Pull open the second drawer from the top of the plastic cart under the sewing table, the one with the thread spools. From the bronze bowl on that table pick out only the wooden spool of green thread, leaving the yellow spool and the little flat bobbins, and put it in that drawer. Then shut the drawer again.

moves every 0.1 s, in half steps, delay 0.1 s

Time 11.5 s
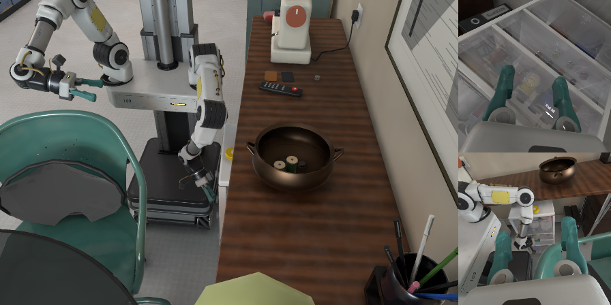C542 R404649483596527502505492400072e374603551 L484791501548575455505550587055e485682499

L525510494
L519508496
hold
L502500500
hold
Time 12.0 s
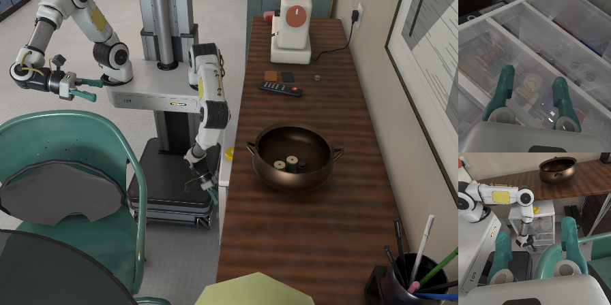C542 R404649483596527502505492400072e374603551 L488793500548575455505549587055e487683500

L500498500498500500460
L500498500498500500460
L500500500500500500460
hold
L500500502500500500464
hold
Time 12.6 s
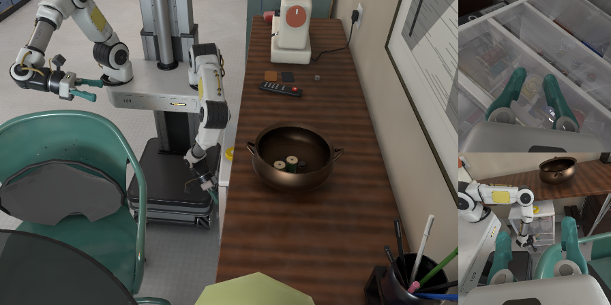C542 R404649483596527502505492400072e374603551 L488793500548575454505550586025e487683500

hold
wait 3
L483500504
L465500505
L445500507
L433500507500500502500
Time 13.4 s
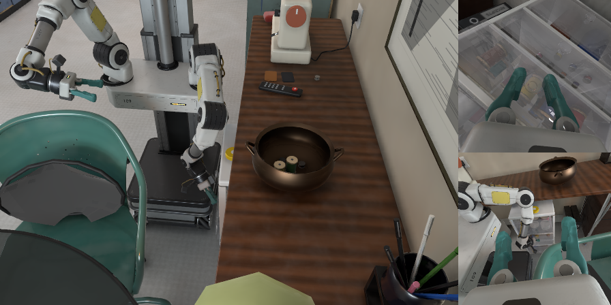C542 R404649483596527503505492400072e374603551 L482793500549575454505550586025e484684500

L427500507
L427500507
L425500507
L425500507
L425500507
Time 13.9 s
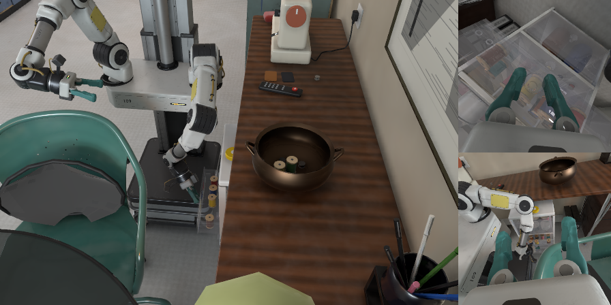C542 R404649483596527502505492400072e374603551 L463793501548575454504550586025e474688501

L427500507
L425500507
L425500507
L427500507
L433500507
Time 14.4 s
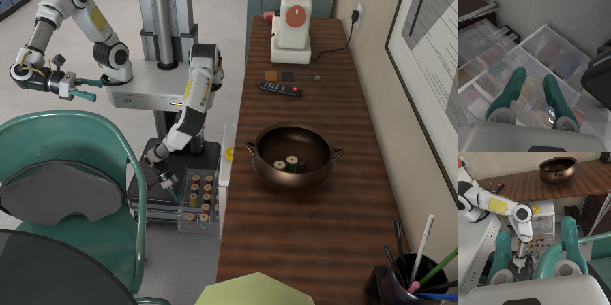C542 R404649483596527502505492400072e374603551 L444793502548575454504550586024e463693504

L445500507
L461500504
L480500504
L492500503
hold
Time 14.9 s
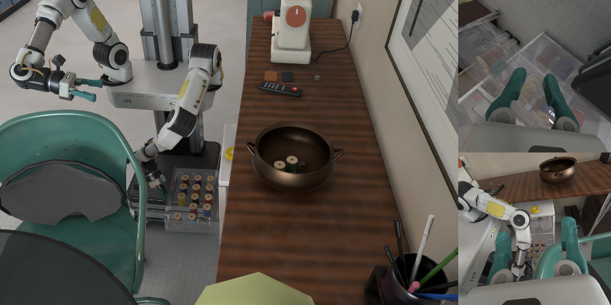C542 R404649483596527502505492400072e374603551 L436793503548575454504550586024e458695506

hold
hold
L502500502500500500520
hold
hold
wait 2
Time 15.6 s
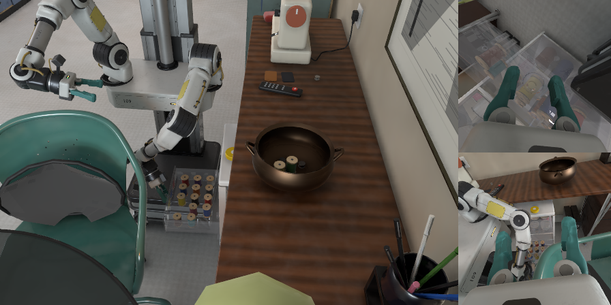C542 R404649483596527502505492400072e374603551 L436793503548575454504550587044e458695506

hold
L496490504498498502500
L487474509495494506500
L483450510489486509500
L483424510483476512500
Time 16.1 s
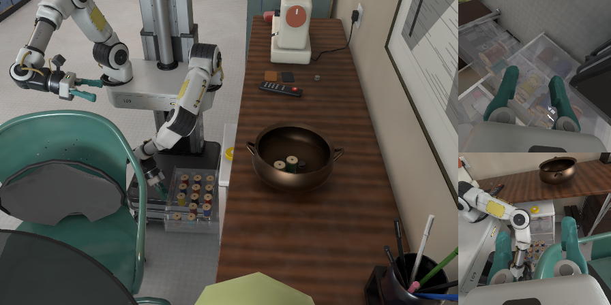C542 R404649483596527503505492400072e374603551 L433788504547575454498553585044e458692505

L498404502478466518500e531458475
L519388488474456520500e555448469
L543384472470448521500e573442471
L558384462470446521500e589436477
L567390456470448519500e582420484
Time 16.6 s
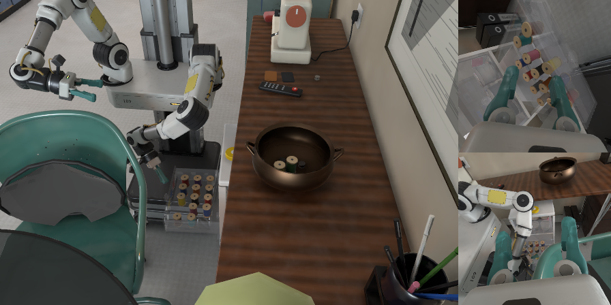C542 R404649483596527503505492400072e374603551 L439760500551574456458566562044e474678498

L571392453470446517500e575410493
L573392451470444515500e574396503
L573390453470444515500e575400515
L569388455468444515500e574412527
L567388454468444515500e569414537
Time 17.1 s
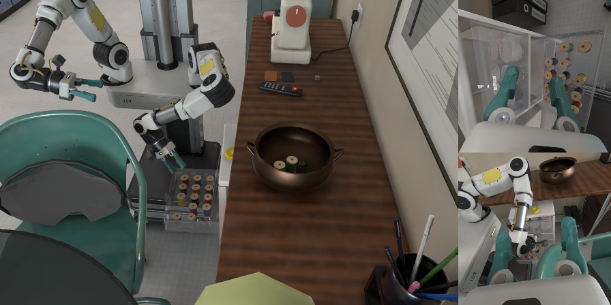C542 R404649483596527503505492400072e374603551 L457732488558572463427567516044e494653500

L567390454468444515500e560410546
L567388454469444513500e555418552
L569388457469444513500
L569386457469444513500
L569388457469444511500e530436561
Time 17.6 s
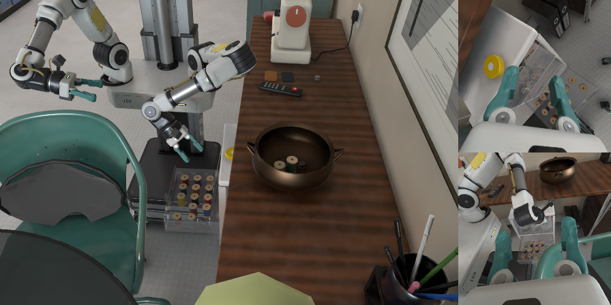C542 R404649483596527503505492400072e374603551 L474704476564572474425553461044e509634514

L571390457469444511500e516436560
L573392457471444511500
L577394457471444511500
L581398458471444509500e500464540
L587402458471444509500e491464533
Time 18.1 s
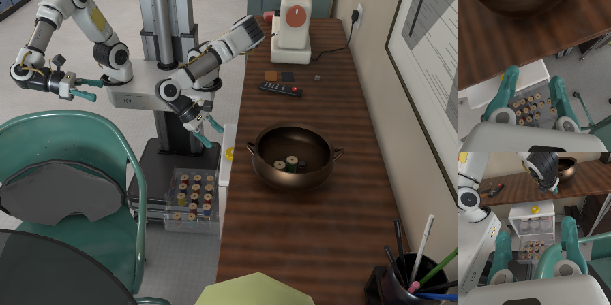C542 R404649483596527503505492400072e374603551 L493677465566574488451530418044e512622527

L593414457471444509500
L599430455473442509500
L605456452477440512500
L611482451479440512500
L605504456481446510500
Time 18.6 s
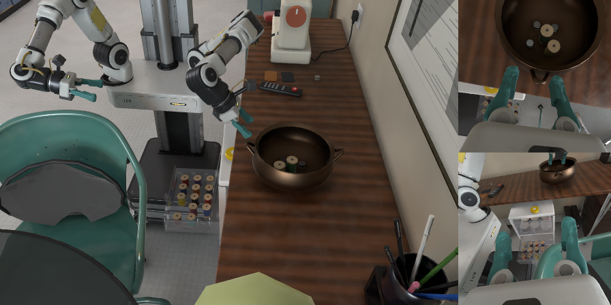C542 R404649483596527502505492400072e374603551 L519662453559580505499507400044e512623526

L590520465485454507500
L569526473489464505500
L546524480494476503500
L527516489496486502500
hold
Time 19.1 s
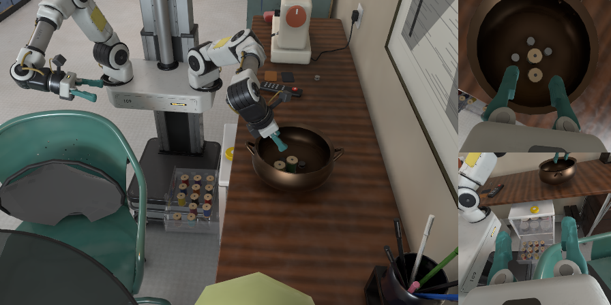C542 R404649483596527502505492400072e374603551 L535668446552584515528500404044e511632517

hold
L500498502
hold
L502502502
L506512505
L513528507
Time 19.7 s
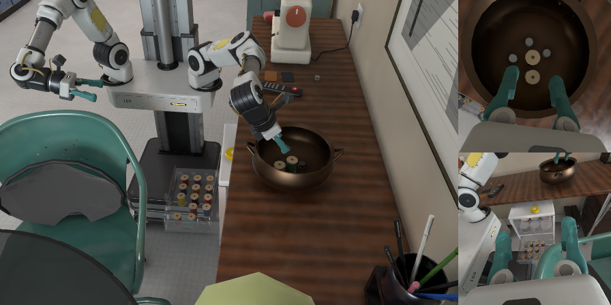C542 R404649483596527502505492400072e374603551 L536668446552584515528500404044e512633517

L523546512
L529558513
L527556513
L521548510500500500500
L517540510
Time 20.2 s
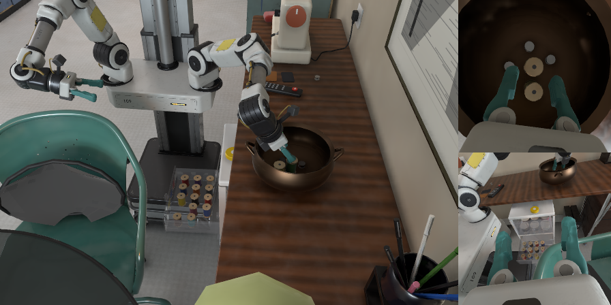C542 R404649483596527502505492400072e374603551 L542681448552584515528500404044e518636520

L515532508
L513530507e514518503
L514530505
L514526505
L512522505
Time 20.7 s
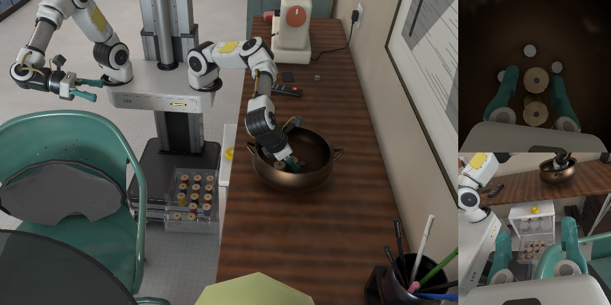C542 R404649483596527502505492400072e374603551 L546691449552584515528500404044e521640520

L506512505
hold
hold
L498498502500500500460
L498498502500500500460
L500498502500500500460
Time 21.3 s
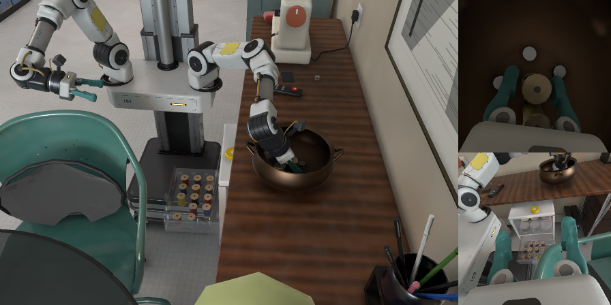C542 R404649483596527502505492400072e374603551 L547693450552584515528500404044e521640521

hold
L500496502500500500469
hold
L498498502
hold
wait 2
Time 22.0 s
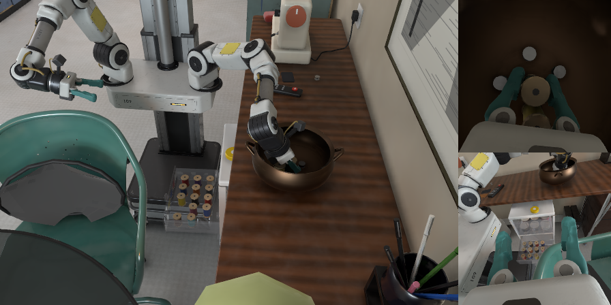C542 R404649483596527502505492400072e374603551 L548693450552584515528500404029e521640521

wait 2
L497478506502502498500
L495456510504502496500
L489432513506504497500
L482416518508508497500
L466398523508516497500
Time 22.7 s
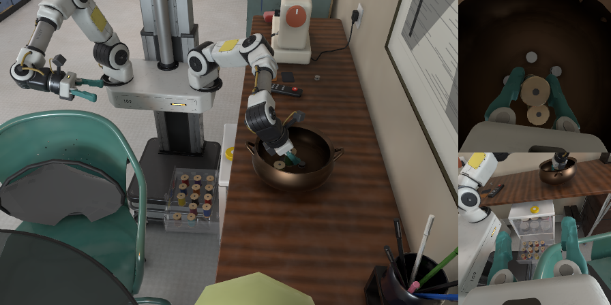C542 R404649483596527503505492400072e374603551 L546681452555582517524504403029e520634523

L449388529506524499500
L428392535504530500500
L412408538504536502500e487442553
L394438540504544504500e491452555
L381474541503550506500e494462556
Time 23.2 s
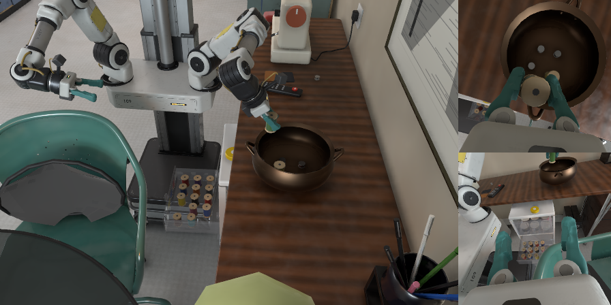C542 R404649483596527503505492400072e374603551 L526657460558582502494506400029e516618536

L379516542503550506500e501476546
L386550539501548506500e511492531
L396578534501546506500
L407594531502542504500
L415606530502540504500
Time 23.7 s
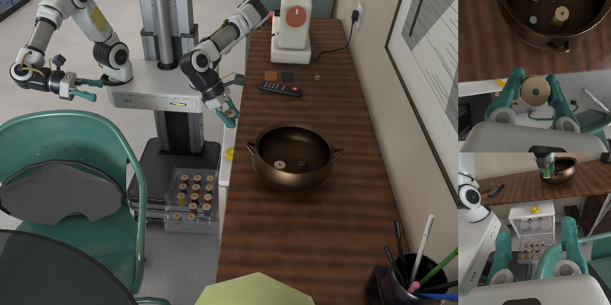C542 R404649483596527503505492400072e374603551 L498671469552583480454507412029e517616543

L421610528500538504500
L427612527500536504500
L429616525500534504500e497528451
L431620525500534504500e492534441
L435618526500532504500e487540432
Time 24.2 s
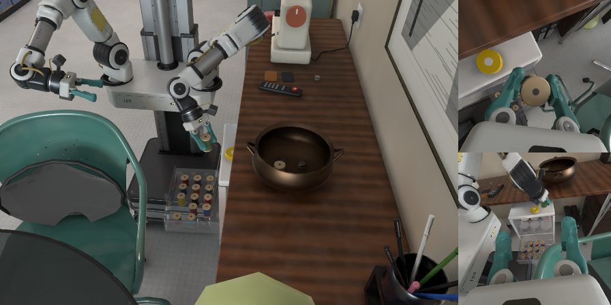C542 R404649483596527502505492400072e374603551 L480701475542584465429507430029e516622532

L437620526498532504500e479548424
L439620526498534504500e474560421
L437622528500534502500e470574419
L439622528500534502500
L441622526500536504500
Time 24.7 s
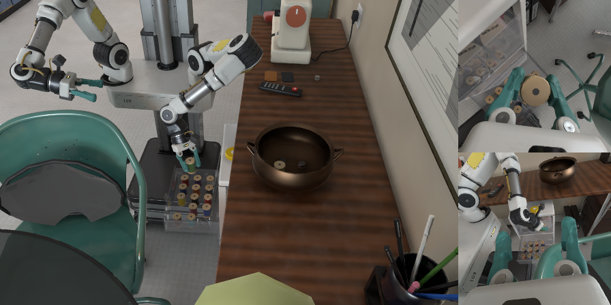C542 R404649483596527502505492400072e374603551 L465732481530584454412506453029e509638512

L443624527498538504500
L447624525498542504500
L451620523499544506500
L460608520501544506500
L470590515501542506500
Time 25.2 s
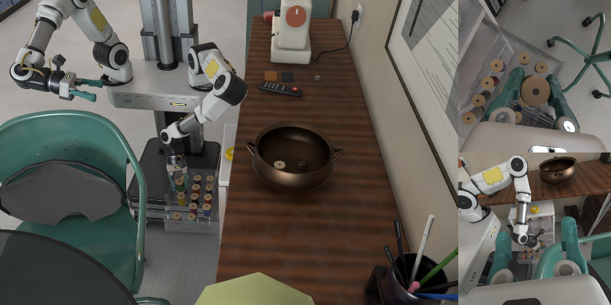C542 R404649483596527502505492400072e374603551 L452763486510584446401503487029e498662500

L483562510499534506500
L491538507499524506500
L497516506
L500506504502504502500
L500500502
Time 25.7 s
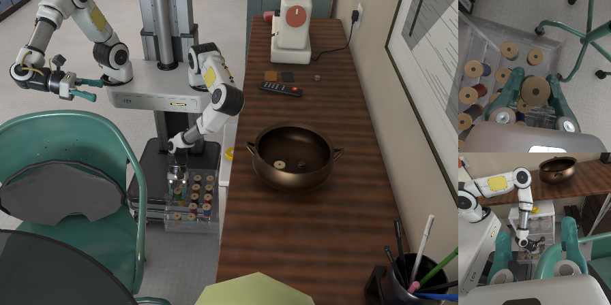C542 R404649483596527502505492400072e374603551 L450773487497584446400500505029e498668500

hold
hold
L500516502
L500536502
L500554502
L500564502
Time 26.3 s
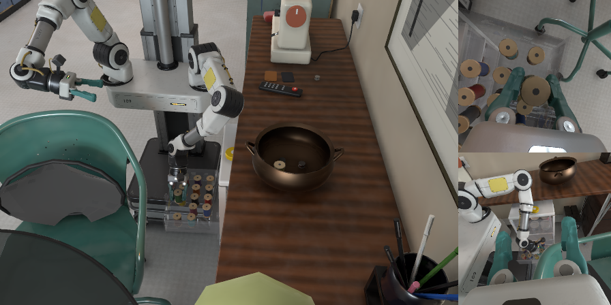C542 R404649483596527502505492400072e374603551 L450778487497584446400500505029e497674500

L500564502
L500556502
L502540502
L502528502
L500520500
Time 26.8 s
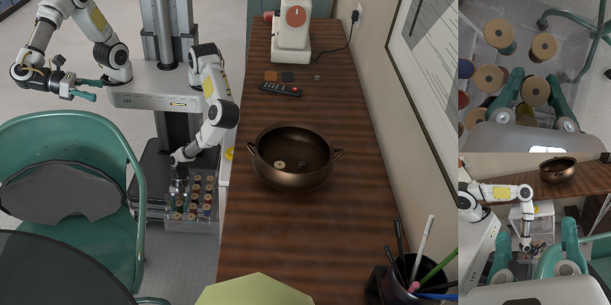C542 R404649483596527502505492400072e374603551 L450793487497584446400500505029e494685502

L500518500
L500510500
hold
hold
L500506502500500500510
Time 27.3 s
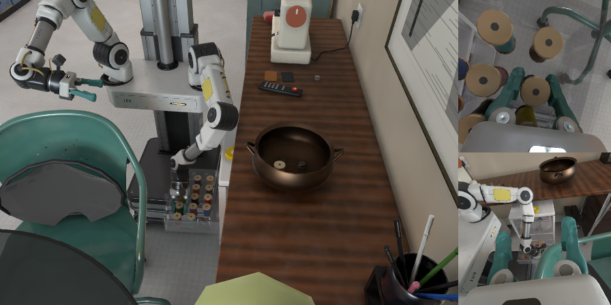C542 R404649483596527502505492400072e374603551 L450795487497584446400500505029e494687502

hold
hold
hold
hold
hold
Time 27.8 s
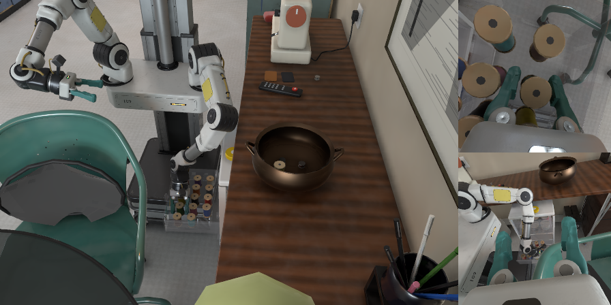C542 R404649483596527502505492400072e374603551 L449796487497584446400500505039e493688503

L500494500
L500482502
L502466504
L501444506e507454489
L497428506500500498461
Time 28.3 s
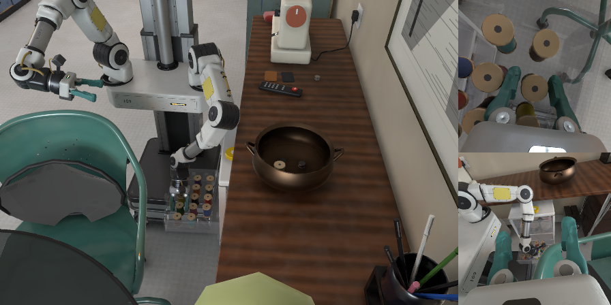C542 R404649483596527503505492400072e374603551 L450789488497584446400500505039e495682501

L483426508501500494500
L465432507503498488500
L435452504506494480500
L413474502507492475500
L401492502509490469500
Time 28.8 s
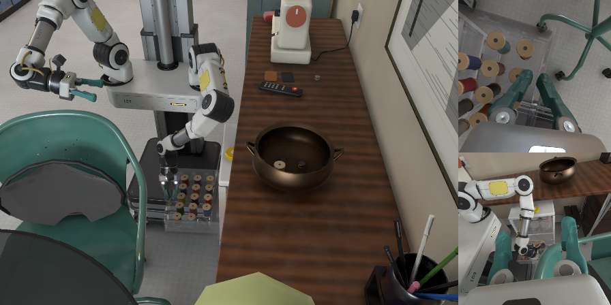C542 R404649483596527503505492400072e374603551 L438775489509585449401512502000e484674498

L407506505510490465500
L439540506510490463500
L473572505510490465500
L510576503509492473500
L530562501506494482500
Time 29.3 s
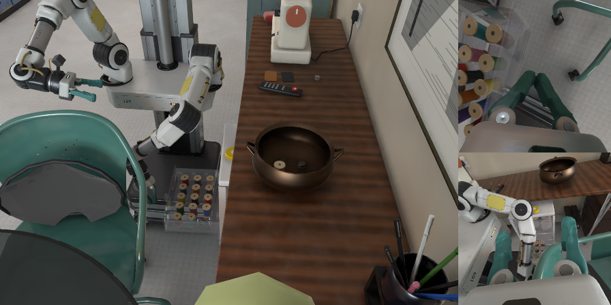C542 R404649483596527502505492400072e374603551 L425787489540582459409542496000e460689503

L536536500
L532516499
L520504500500500500500
hold
L502498500
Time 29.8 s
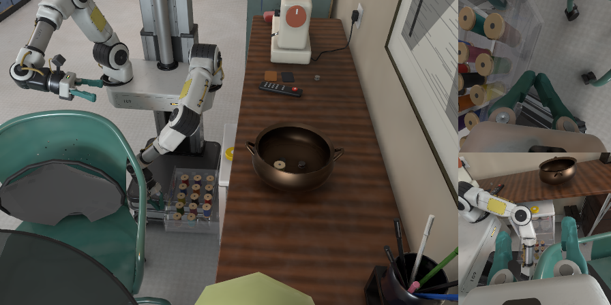C542 R404649483596527502505492400072e374603551 L431792489543581460411545495000e461692504

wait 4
L502498498
hold
hold
hold
L520498500
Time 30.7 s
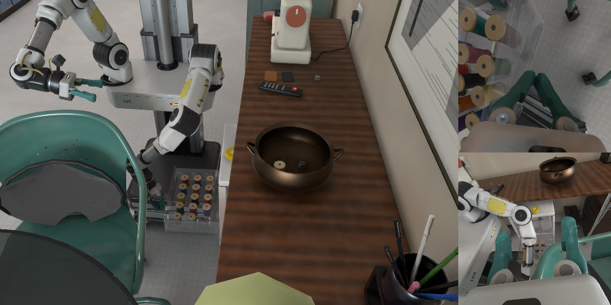C542 R404649483596527502505492400072e374603551 L432792489543581460411545495000e461692504

L540498500
L564498498
L583500496
L593500495
L595498495
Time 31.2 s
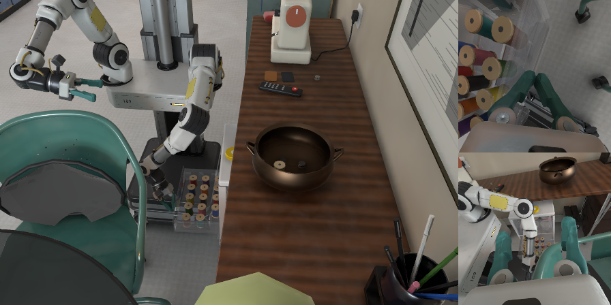C542 R404649483596527502505492400072e374603551 L448792488543581460411545495000e473687500

L597498496
L595498495
L595498495
L593498495
L583498496
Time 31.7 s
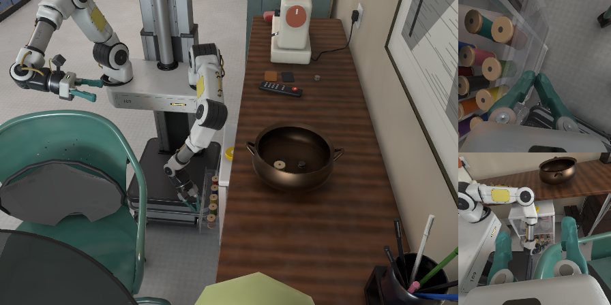C542 R404649483596527502505492400072e374603551 L473792487543581460411545495000e487681499

L569498497
L550498499
L536498500
L528498501
L524498500
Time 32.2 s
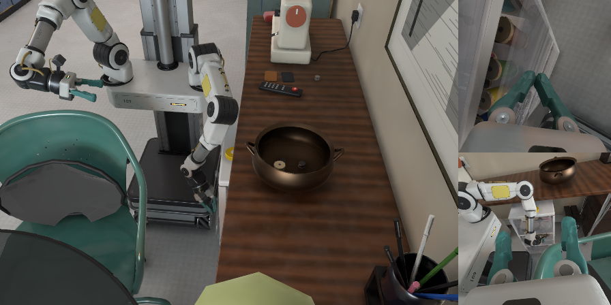C542 R404649483596527502505492400072e374603551 L486792486543581460411545495000e494678500

L514498499
hold
L502498500
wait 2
L484494502
L461490506500500500540
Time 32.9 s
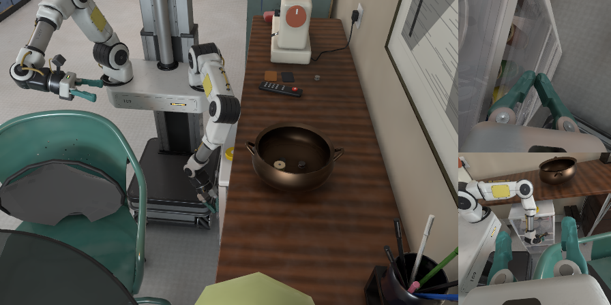C542 R404649483596527502505492400072e374603551 L487792486543581460411545495000e495678500

L434480514500500500540
L418472518500500500540
L415462522500500500540
L423458525500500500540
L442464520498500500533
